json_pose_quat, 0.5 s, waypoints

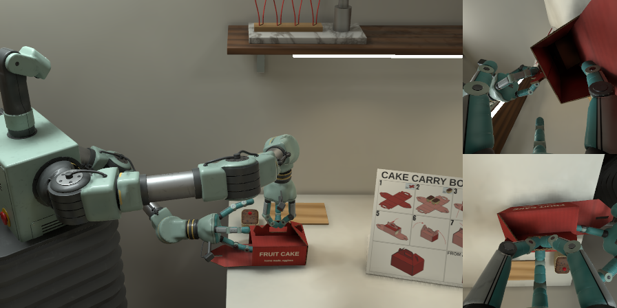R 602 -294 123, 0 0 -100, -33 94 0, 2, tips 0 -7 146, 8 3 144, -10 6 146. L 546 -232 98, 70 -71 12, 9 -9 -99, 142, tips 0 81 147, 71 -41 147, -71 -41 146. Base. Camera -366 -1282 1102, 55 68 -48, 78 -63 0
{"right": {"position": [0.602, -0.294, 0.123], "rotation": [0.002, 0.166, -0.986, 0.000], "gripper": 0.002, "thumb": [0.000, -0.007, 0.146], "index": [0.008, 0.003, 0.144], "middle": [-0.010, 0.006, 0.146]}, "left": {"position": [0.546, -0.232, 0.098], "rotation": [0.283, -0.251, 0.613, -0.694], "gripper": 0.142, "thumb": [0.000, 0.081, 0.147], "index": [0.071, -0.041, 0.147], "middle": [-0.071, -0.041, 0.146]}, "base": [0.000, 0.000, 0.000]}

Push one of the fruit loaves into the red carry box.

{"right": {"position": [0.602, -0.294, 0.128], "rotation": [0.001, 0.166, -0.986, 0.000], "gripper": 0.000, "thumb": [0.000, 0.000, 0.141], "index": [0.000, 0.000, 0.140], "middle": [0.000, -0.001, 0.139]}, "left": {"position": [0.545, -0.231, 0.098], "rotation": [0.281, -0.250, 0.614, -0.694], "thumb": [0.000, 0.082, 0.147], "middle": [-0.071, -0.041, 0.147]}}
